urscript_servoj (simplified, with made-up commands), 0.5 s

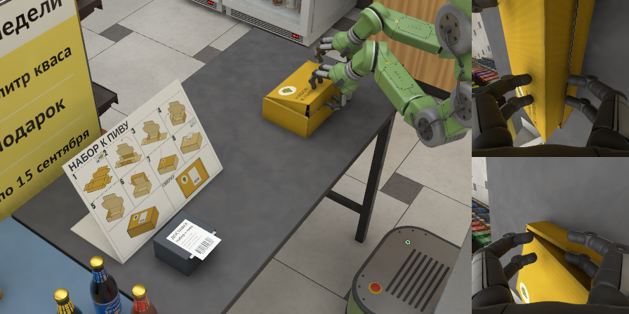R joints -15 -24 56 67 151 80 -26, 555 -101 99, 52 3 -86, -81 -31 -50, 46, tips 18 -31 130, 18 31 131, -18 29 131, -18 -29 130. L joints -31 -35 56 76 4 -79 55, 487 42 97, 58 -1 -82, -82 1 -58, 50, tips 19 31 131, 18 -34 131, -18 -34 131, -18 31 131. Torso joints 796. Base. Camera -211 1406 1298, 43 -57 -70, -80 -61 0
right: servoj([-0.2549, -0.4256, 0.9796, 1.1655, 2.6288, 1.4035, -0.4513])
right: rq_move(161)
right: set_thumb([0.018, -0.031, 0.130])
right: set_index([0.018, 0.031, 0.131])
right: set_middle([-0.018, 0.029, 0.131])
right: set_ring([-0.018, -0.029, 0.130])
left: servoj([-0.5325, -0.6113, 0.9746, 1.3325, 0.0722, -1.3779, 0.9598])
left: rq_move(155)
left: set_thumb([0.019, 0.031, 0.131])
left: set_index([0.018, -0.034, 0.131])
left: set_middle([-0.018, -0.034, 0.131])
left: set_ring([-0.018, 0.031, 0.131])
set_torso([0.796])
set_base([0.000, 0.000, 0.0000])

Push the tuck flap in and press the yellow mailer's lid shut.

right: servoj([-0.2556, -0.4276, 0.9641, 1.1672, 2.6339, 1.3695, -0.4383])
right: rq_move(162)
right: set_middle([-0.018, 0.035, 0.132])
right: set_ring([-0.018, -0.030, 0.130])
left: servoj([-0.5059, -0.5675, 0.9856, 1.2383, 0.2075, -1.4873, 0.9555])
left: rq_move(165)
left: set_thumb([0.018, 0.031, 0.131])
left: set_index([0.018, -0.029, 0.130])
left: set_middle([-0.018, -0.030, 0.130])
left: set_ring([-0.018, 0.031, 0.130])
